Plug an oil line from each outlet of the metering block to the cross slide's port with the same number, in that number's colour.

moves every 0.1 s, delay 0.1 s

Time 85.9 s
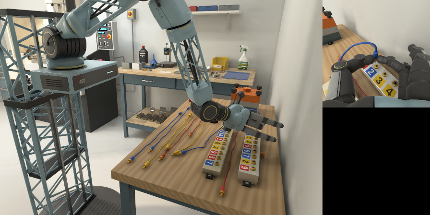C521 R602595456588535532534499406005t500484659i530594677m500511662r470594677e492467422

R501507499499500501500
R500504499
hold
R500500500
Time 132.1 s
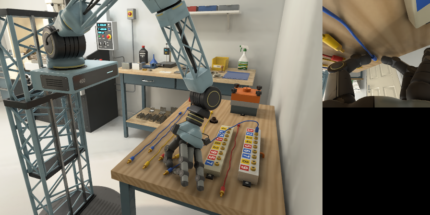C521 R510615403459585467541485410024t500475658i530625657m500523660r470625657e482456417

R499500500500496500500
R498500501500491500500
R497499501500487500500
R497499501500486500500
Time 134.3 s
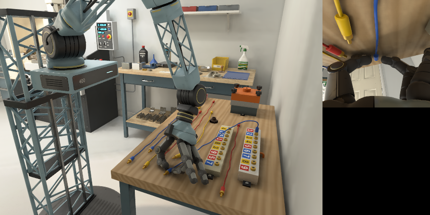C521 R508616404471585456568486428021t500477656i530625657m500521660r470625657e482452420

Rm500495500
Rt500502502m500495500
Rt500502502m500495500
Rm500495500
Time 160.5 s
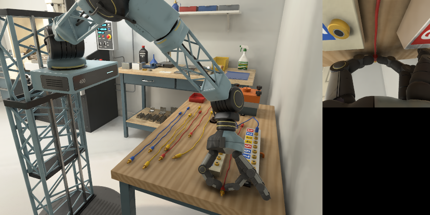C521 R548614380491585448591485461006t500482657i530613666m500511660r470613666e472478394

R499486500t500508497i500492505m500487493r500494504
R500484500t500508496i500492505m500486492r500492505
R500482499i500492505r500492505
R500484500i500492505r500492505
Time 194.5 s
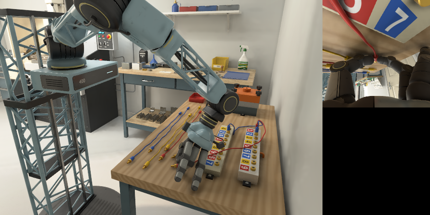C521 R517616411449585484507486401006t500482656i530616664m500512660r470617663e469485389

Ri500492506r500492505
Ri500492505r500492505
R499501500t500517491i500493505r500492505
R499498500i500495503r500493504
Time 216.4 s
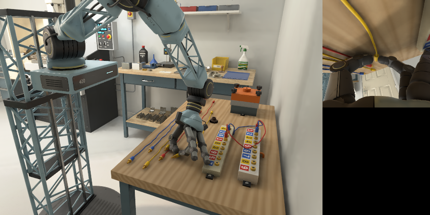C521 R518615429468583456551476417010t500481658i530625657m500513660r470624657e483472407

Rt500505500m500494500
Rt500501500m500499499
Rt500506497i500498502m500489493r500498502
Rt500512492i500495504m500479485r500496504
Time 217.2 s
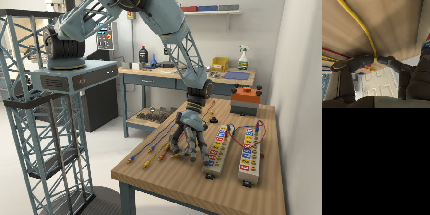C521 R518616429468583455551475418005t500483658i530620661m500511661r470616664e483472408

Ri500492506r500492505
Ri500492506m500471478r500492505
Rr500492505
R500501498r500492505
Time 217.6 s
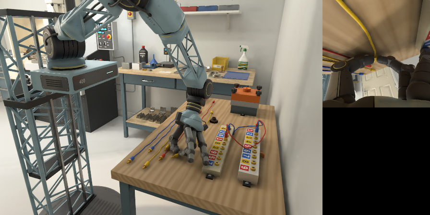C521 R518616428468583454551474418005t500483658i530619662m500511661r470607670e483472408

R500498498i500492506r500492505
R499494499i500492506r500491504
R499489500i500492506r500493503
R499486500t500517490i500492505m500473480r500495502
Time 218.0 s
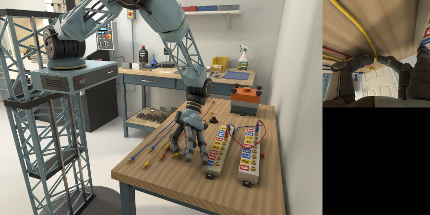C521 R518613428468583454551473418005t500483658i530611668m500511661r470596675e482470408

R500484500t500514492i500492505m500477484r500495502
R500483500t500510494i500492505m500482488r500493503
R500484500t500509495i500492505m500485490r500496502e493490498
R500490500i500494503r500500501
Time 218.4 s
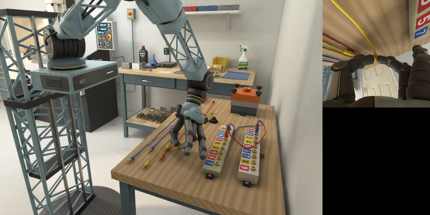C521 R518607428468583454551473418005t500483658i530603673m500511661r470591678e480466409

Ri500498501r500503499
R500500500
Ri500499500r500502499
hold
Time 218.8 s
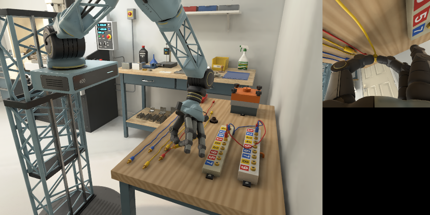C521 R518605428468583454551474418005t500483658i530600675m500511661r470593677e479464408

hold
Ri500498501
R501496500501500500500
R502488500502500498500
R504480501503500496500
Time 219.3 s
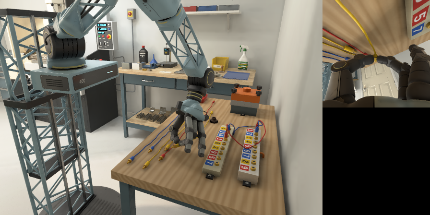C521 R518603428469584455550474417005t500483658i530596676m500511661r470594677e477462408

R507474502504499495500
R511470502506499493500
R516466503509499490500t500510494i500499500m500483489
R520465504510498488500t500512493m500481487r500501499
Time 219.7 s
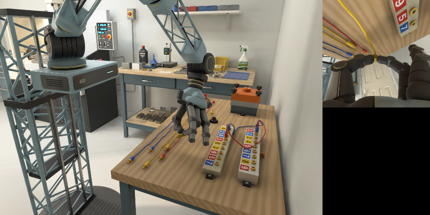C521 R522592429477589461549476416005t500483658i530596676m500511661r470594677e471454407

R522466505511498487500t500513492m500478485e463481487
R524470506512499487500t500515491m500476483
R525473504512499486500t500517489m500473480
R526477505512499485500t500518488m500471478
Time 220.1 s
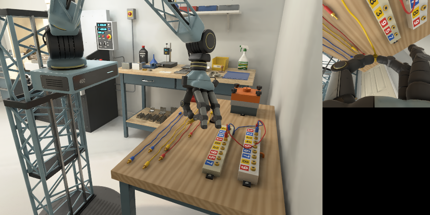C521 R533578432496597475547480414005t500483658i530595676m500511661r470594676e455445402

R526481506511499485500
R527484506511500486500
R528487506512500485500
R529490507512500485500
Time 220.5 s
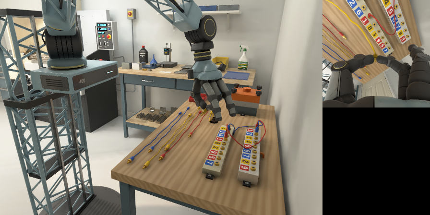C521 R546569435519598493544485411005t500483659i530595676m500511661r470595676e442446394

R529493507511500484500
R530496507511500484500
R530498507511501484500
R531500507511501484500
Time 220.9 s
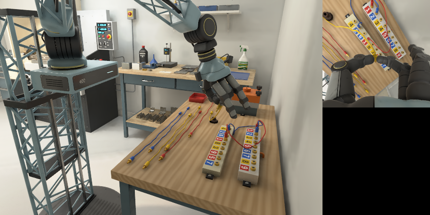C521 R559566438540591508541490409005t500483659i530595676m500511661r470595676e438453387

R532502507511501484500
R532505507510501484500e502529485
R533508508510501484500e505532486
R534510509510502484500e508537486
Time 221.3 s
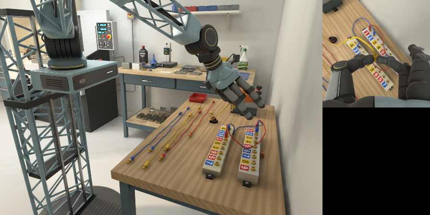C521 R572567441557580519539494408005t500483659i530595676m500511661r470595676e438461383

R533511509509502485500e509543485
R531513508509502486500e509552484
R528517507508502487500e507560483
R526520507506501489500e506568484
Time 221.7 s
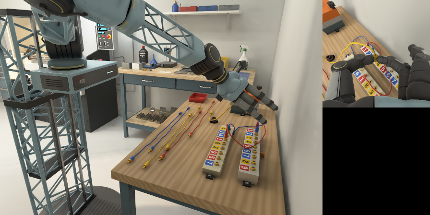C521 R588572445574562527535499406005t500483659i530595676m500511661r470595676e444483376

R524523507506501490500e505572487
R521529506506502490500e503575490
R517532505504502492500e502568494
R511531504e505550499
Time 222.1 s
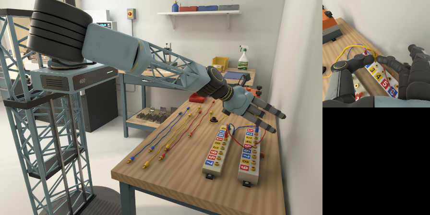C521 R596581447581551530534501406005t500483659i530595676m500511661r470595676e446503373

R506527503501501498500
R502520502i500499500m500472479e500523500
R500514500t500515491i500497501m500477484r500497501e501513501
Rt500511493i500494502m500482488r500494503e501507501
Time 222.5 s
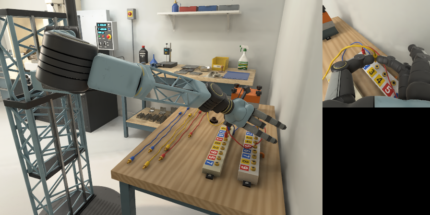C521 R598592448582548530533501406005t500483659i530594676m500511661r470595676e447519373

Rt500509495i500497501m500485491r500496502
R500501500i500500501r500500501
Ri500502499r500503499
hold
Ri500502499r500502499
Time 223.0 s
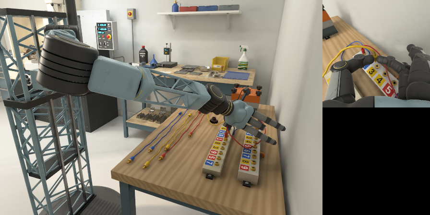C521 R599593448582548530533501406005t500483659i530592677m500511661r470592677e447521373

R499501499
R499503497501500501500
R498505495503500501500
R498506495504500501500
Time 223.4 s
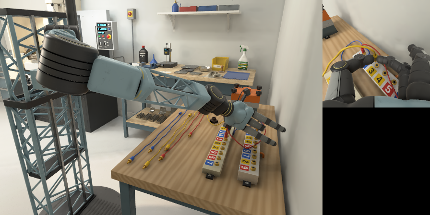C521 R598593448582548530533503406005t500483659i530594676m500511661r470594677e447521373

R499507495504500501500
R500506497
R499504499
R499502500
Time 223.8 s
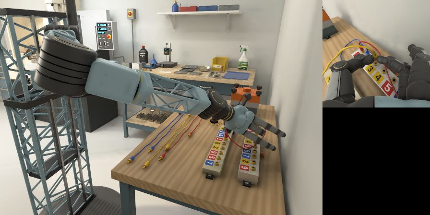C521 R598596446582548532533507406005t500483659i530594676m500511661r470594677e446522373

hold
hold
hold
R500502499500500501500
R500504499
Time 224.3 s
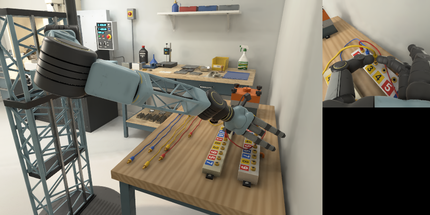C521 R598597446582548532533507406005t500483659i530594676m500511661r470594677e446522373

R500505500500500501500
R501506500
R501505500
R500504500
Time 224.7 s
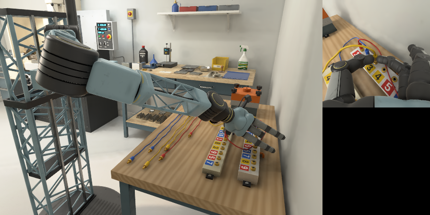C521 R598599446581549532533508406005t500483659i530594676m500511661r470594677e447522373

Rt500511493m500484490
R500502500t500512492m500482488
Rt500514491m500479486
Rt500516490m500477484
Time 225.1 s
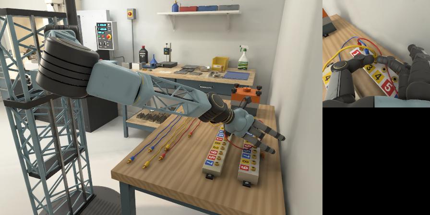C521 R598599446581549532533508406005t500483659i530594676m500511661r470594677e447523373

R500501500t500518488m500473481
R500497501t500519487m500472479
R500492501
R500487503t500518488m500474481
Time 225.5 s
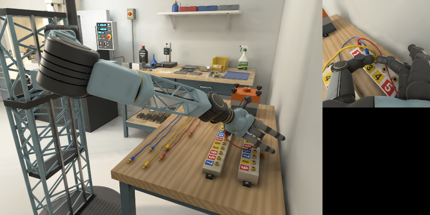C521 R598598446581549532533508406005t500483659i530594676m500511661r470594677e447521373

R499487504t500514491i500497501m500478486r500497501
R500490504t500511493i500495502m500483490r500495502
R500492504t500510494i500497501m500486492r500497501
Ri500501500r500501500
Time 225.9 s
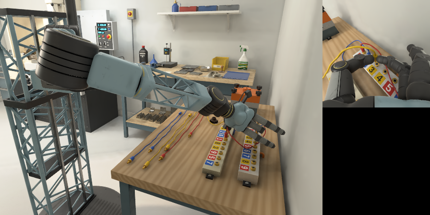C521 R598593447581549532533508406005t500483659i530591678m500511661r470590678e448517373

Rr500503499
hold
hold
R500502498i500501499m500486491r500502499
R500506496500500499500
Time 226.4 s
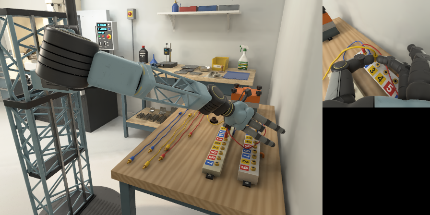C521 R598593448581549532533508406005t500483659i530593677m500511661r470593677e448517373

R499507496
R499506497
R500503499
hold
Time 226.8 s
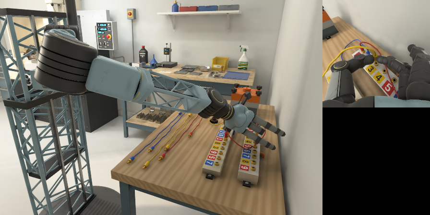C521 R598596446581548532533507406005t500483659i530594676m500511661r470594677e447520373

hold
hold
R499502499499500499500
R500504498
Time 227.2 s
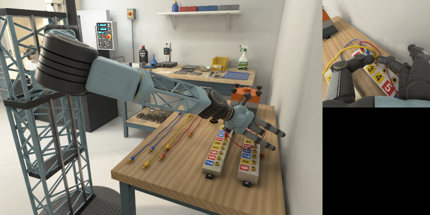C521 R598596446582548532533507406005t500483659i530594676m500511661r470594677e447521373

R500503498
R500501499499500500500
hold
hold
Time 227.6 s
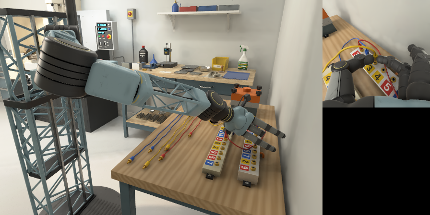C521 R598597445582548532533505406005t500483659i530594676m500511661r470594677e446522373

R500501500
R500502500500500501500
R500504501
R501505501
R501505500
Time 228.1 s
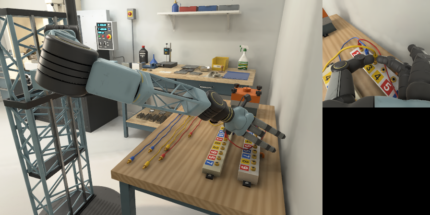C521 R598599446581549532533506406005t500483659i530594676m500511661r470594677e447522373

R500504500
Rt500511492m500483489
Rt500513491m500480487
Rt500515490m500478485
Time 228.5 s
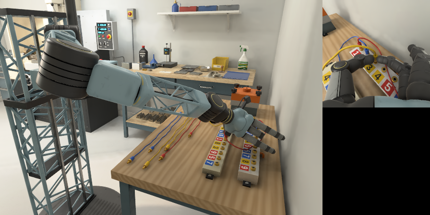C521 R598600446581549532533506406005t500483659i530594676m500511661r470594677e447523373

Rt500516489m500475483
R500502500t500519487m500472479
R501505500
R500508500
hold
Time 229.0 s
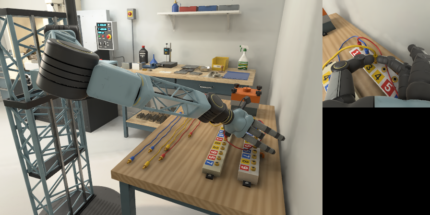C521 R598600446581549532533506406005t500483659i530594676m500511661r470594677e447524373

hold
hold
hold
R501503500t500510494m500484491
R501500500t500500499m500499500
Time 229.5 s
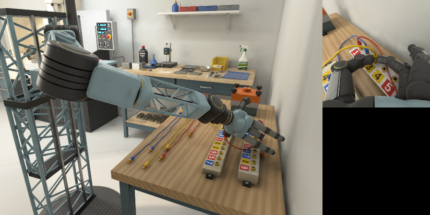C521 R598601446581549532533505406005t500483659i530594676m500511661r470594677e447524373

Rt500499500m500501500
R501499500t500499500
R502492501500505500500t500499500m500502500e495515499
R503485502500510500500t500498500m500502500e492527499
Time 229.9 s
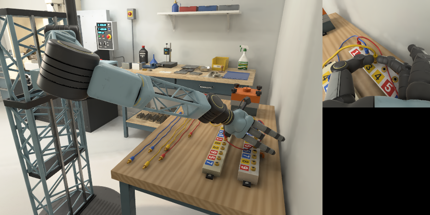C521 R598601446581549532533506406006t500482658i530594676m500511661r470594677e447524373

R503486503500508500500t500495500i500502499m500505500r500502499e498518501
R504490502t500493499i500515492m500509499r500516492e502502501
R503496502t500496499i500520489m500507499r500517491e502500501
Rt500499499i500517490r500516490e500500500
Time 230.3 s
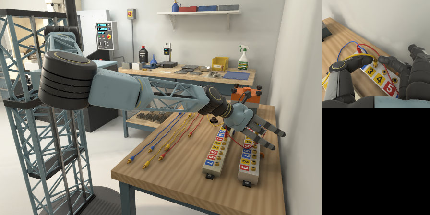C521 R600595446584549523524506403017t500477658i530602673m500518661r470603673e446529373

Rt500501500i500514490r500513491
Ri500511491r500513490
Rt500503501i500510492m500498500r500511491
Rt500506500i500507495m500495500
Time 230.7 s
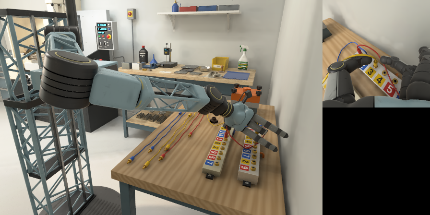C521 R600595447584549523524506403020t500477658i530620661m500520660r470621661e446530373

Rt500505500m500495500
Rt500504500m500495500
Rt500503500m500495500
Rt500503500m500495500
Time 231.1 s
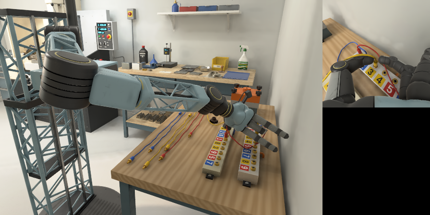C521 R600595447584549524524506403009t500482658i530625657m500515660r470622660e446530373

Rt500504500m500495500
Rt500504500m500495500
Rt500505500m500495500
Rt500505499m500494499
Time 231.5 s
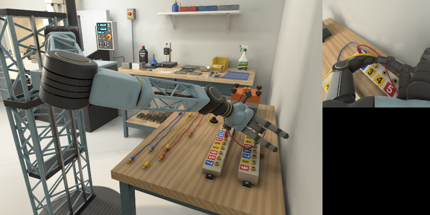C521 R600595447584549524524506403000t500487659i530625657m500509662r470622660e446530373

Rt500505499m500493499
Rt500503497m500493496
Rt500510493i500496503m500483488r500499500
Rt500517488i500493506m500474480r500496503
Rt500518488i500492507m500472479r500493506
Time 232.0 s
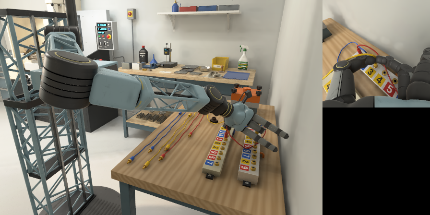C521 R600595447584549524524506403000t500488657i530621660m500507660r470618663e446530373

R500503500i500492506r500494505
R500507500i500492506r500495503
R500510500i500492506r500496503
R500513500500501500500i500492505r500498502
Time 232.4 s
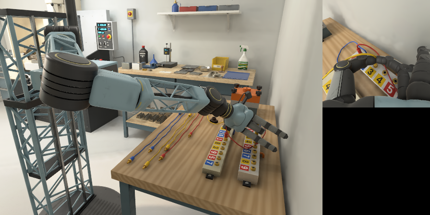C521 R600596447584549524524506403000t500489657i530613666m500507660r470609670e446530373

R500515500i500492505
R501516500i500495503
R501517500i500494503r500498501
R501519501r500496502
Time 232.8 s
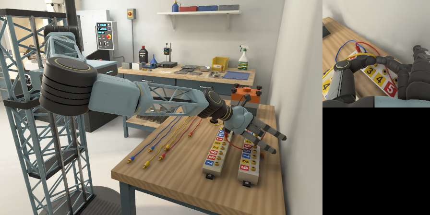C521 R600598446584548523523506403000t500489657i530605672m500507659r470608670e446534374

R500520501r500496503
Ri500495502r500495502
Ri500495502
R500520501501500501500i500495502r500502498
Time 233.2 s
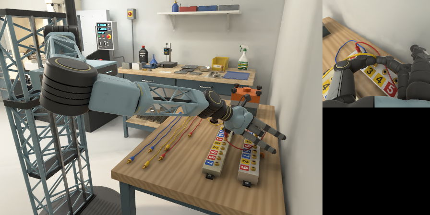C521 R600598446584548523524505403000t500489656i530598675m500507659r470600675e446534374

hold
Ri500498501
R500518501t500516491m500473482r500506497
R500509501t500509494i500507497m500482488r500514491
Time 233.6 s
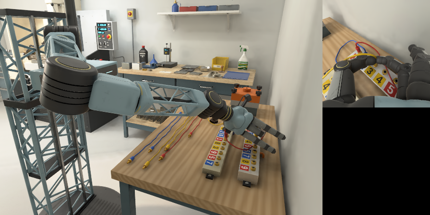C521 R600598446584548524524506403000t500489656i530595676m500507659r470601674e446533374

R499499501t500496500i500519489m500501497r500519486
R495492500t500487503i500519489m500514501r500513490
R491487498t500486502i500516489m500517502
R487480496500501500500t500486502i500514490m500516502r500506495
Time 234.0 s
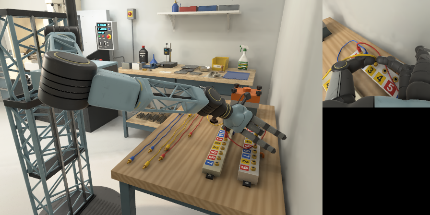C521 R598595446584549524523506403013t500481658i530614666m500517659r470613666e445529372

R485474496499502501500t500493500i500511491m500507501e487479493
R486471501498505503500t500498500m500501500
R488471507498508506500
R491474516498511509500t500501500r500505496
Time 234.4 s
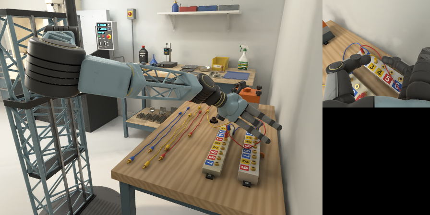C521 R592585445584552518518506402027t500474658i530621660m500524660r470616665e441522370

R492478524497512510500t500501500i500503497r500505496
R493483530497514511500i500503497m500499500r500505496e538473518
R494488532498515511500i500503497r500505496
R495493532499515512500i500503497r500505495
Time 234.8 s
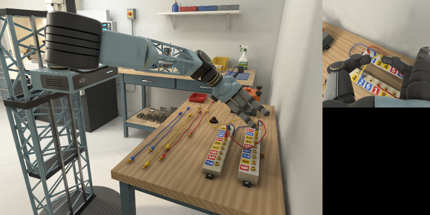C521 R588575457576565499495504400025t500475658i530619662m500523660r470621661e456506377

R495496530499515512500i500503497r500504496
R496495529499515512500i500503497r500504496
R496496528500516512500i500503497e542486533
R496497527501516512500i500504496e539491533
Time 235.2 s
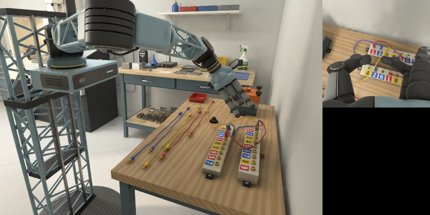C521 R586574469562577484473501404024t500475658i530616664m500522660r470621660e474498390

R497498526502516512500e537493534
R498497525503515512500i500506495e533494532
R497498525503515511500e531498532
R497499524504515511500e528501530
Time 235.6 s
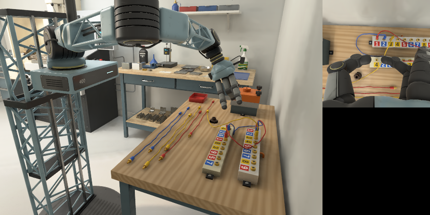C521 R584573479543587475451499413024t500475658i530617664m500522660r470621660e488497403

R497499524504515511500i500505496e525503528
R498500522505515510500i500505496r500505496
R498500522505515510500i500505496
R497500521506515509500i500505496
